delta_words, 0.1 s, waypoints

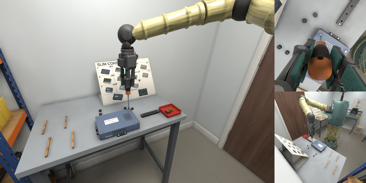R -49 253 618, -2 100 0, 65 1 -76, 30. Base. Camera 472, 0 44 90, 100 -1 0

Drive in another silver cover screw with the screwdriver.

R right 2 up 4 ccw 18 close 8 B500500500
